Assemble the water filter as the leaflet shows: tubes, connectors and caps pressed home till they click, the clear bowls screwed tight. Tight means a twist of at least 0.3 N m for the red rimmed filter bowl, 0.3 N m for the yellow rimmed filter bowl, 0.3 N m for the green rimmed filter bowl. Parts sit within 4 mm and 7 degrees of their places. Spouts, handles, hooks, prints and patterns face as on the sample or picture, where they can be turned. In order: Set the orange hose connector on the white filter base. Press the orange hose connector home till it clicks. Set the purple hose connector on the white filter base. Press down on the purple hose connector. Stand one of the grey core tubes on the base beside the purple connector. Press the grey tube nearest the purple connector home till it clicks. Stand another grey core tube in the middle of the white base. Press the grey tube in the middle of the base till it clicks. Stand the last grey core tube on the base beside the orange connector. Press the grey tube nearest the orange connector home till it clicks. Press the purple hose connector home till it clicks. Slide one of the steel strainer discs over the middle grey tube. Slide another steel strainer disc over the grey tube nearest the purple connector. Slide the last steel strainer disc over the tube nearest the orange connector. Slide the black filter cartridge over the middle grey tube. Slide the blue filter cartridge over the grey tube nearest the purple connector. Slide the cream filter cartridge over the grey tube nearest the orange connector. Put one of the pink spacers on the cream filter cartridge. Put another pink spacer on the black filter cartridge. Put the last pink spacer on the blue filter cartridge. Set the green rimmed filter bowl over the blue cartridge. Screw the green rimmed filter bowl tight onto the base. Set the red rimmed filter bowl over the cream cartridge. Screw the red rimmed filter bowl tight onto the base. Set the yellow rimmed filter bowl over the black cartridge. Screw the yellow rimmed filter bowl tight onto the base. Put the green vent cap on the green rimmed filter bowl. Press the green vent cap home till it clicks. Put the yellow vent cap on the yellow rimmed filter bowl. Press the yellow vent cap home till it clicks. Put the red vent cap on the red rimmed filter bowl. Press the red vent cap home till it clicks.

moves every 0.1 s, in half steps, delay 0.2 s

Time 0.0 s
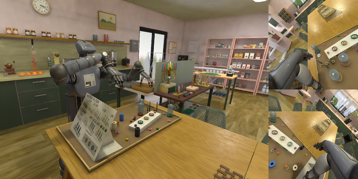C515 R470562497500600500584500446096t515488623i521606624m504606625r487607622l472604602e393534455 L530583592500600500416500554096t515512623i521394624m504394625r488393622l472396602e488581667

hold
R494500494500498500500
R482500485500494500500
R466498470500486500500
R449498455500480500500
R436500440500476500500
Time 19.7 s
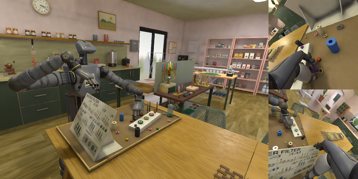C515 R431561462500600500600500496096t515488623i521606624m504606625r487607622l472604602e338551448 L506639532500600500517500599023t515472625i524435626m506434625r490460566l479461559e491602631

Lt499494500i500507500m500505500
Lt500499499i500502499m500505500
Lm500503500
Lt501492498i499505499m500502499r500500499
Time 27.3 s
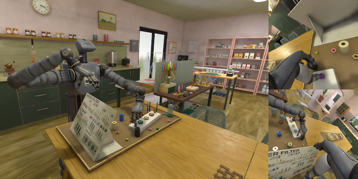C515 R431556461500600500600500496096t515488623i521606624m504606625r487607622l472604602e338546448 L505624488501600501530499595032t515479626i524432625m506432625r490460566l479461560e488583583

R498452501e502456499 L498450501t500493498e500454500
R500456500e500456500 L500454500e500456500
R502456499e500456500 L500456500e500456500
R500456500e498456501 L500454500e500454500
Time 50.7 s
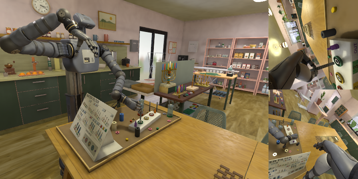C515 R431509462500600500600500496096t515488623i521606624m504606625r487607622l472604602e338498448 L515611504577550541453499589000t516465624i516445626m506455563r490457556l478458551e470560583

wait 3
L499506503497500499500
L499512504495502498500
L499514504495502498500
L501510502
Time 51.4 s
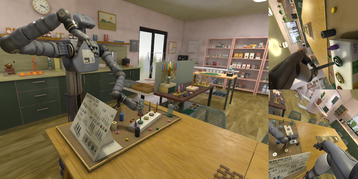C515 R431509462500600500600500496096t515488623i521606624m504606625r487607622l472604602e338498448 L515611504577550540454500589000t516465624i516445626m506455563r490457556l478458551e470560583

L500510500
L500510500
L500514500
L500514500
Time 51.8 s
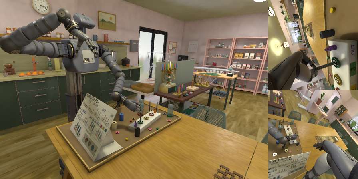C515 R431509462500600500600500496096t515488623i521606624m504606625r487607622l472604602e338498448 L515613505578550538454503589000t516465624i516444626m506455563r490457556l478458551e469561584

hold
L500502500
hold
hold
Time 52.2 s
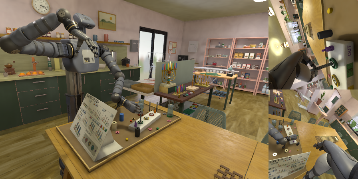C515 R431509462500600500600500496096t515488623i521606624m504606625r487607622l472604602e338498448 L515616505578550538454503589000t516465624i516444626m506455563r490457556l478458551e468562583

Lt501493498i501507497
Lt501500500i500501500
Lt500501500i500498500
Lt500503500i500497500
Lt500504500i500497500
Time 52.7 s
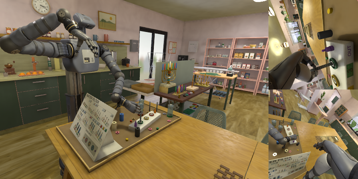C515 R431509462500600500600500496096t515488623i521606624m504606625r487607622l472604602e338498448 L515616505578550538454503589002t516466624i516443626m506455563r490457556l478458551e468562583

Lt500506500i499492500m500500502r500501502l500501501
Lt500504500m500503504r500503503l501502505
Lt499501500i499496499m500501507r500501505l500501503
Lm500500504r500501503l501502506
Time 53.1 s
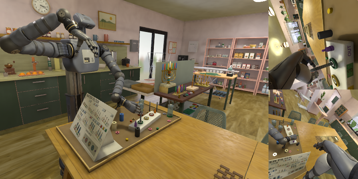C515 R431509462500600500600500496096t515488623i521606624m504606625r487607622l472604602e338498448 L515616505578550538454503589008t516470624i516440626m506455563r490457556l478458551e468562583

Lm500500503r500500502
L501498502499500503500m500499504r500499504
L501496502496500506500r500500504
L501490502493500511500m500499504l500500502
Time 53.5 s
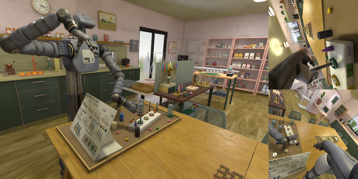C515 R431509462500600500600500496096t515488623i521606624m504606625r487607622l472604602e338498448 L515616505578550538454503589010t515471624i515435625m506457569r490459561l478461558e468562583

L500484500492500518500
L503478501490500525500r500501501
L505476502486500531500m500500501r500501501
L505474502484500531500
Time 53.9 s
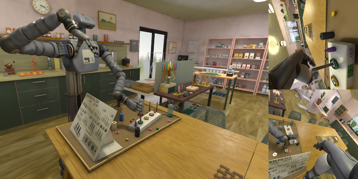C515 R431509462500600500600500496096t515488623i521606624m504606625r487607622l472604602e338498448 L515614505572560535454503589011t515471624i515435625m507456573r490459565l478461560e470562586

L505472502484500533500r500500501
L505472502484500533500
L504476501484500533500
L506482500484500533500e521488522
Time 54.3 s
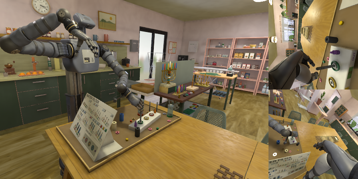C515 R431509462500600500600500496096t515488623i521606624m504606625r487607622l472604602e338498448 L516609505555579527454502589011t515471624i515435625m507456574r490460566l478461560e476561592

L509490497484502533500e519488518
L511496496483500534500e514492516
L513498495483500534500
L512496493484500533500
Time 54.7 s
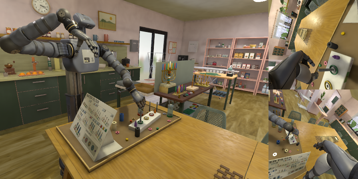C515 R431509462500600500600500496096t515488623i521606624m504606625r487607622l472604602e338498448 L516607504535592517454501589011t515471624i515435625m507456574r490460566l478461560e480558597

L511496494484500533500
L511498496486500531500
L509502497488500526500
L506508498491500516500
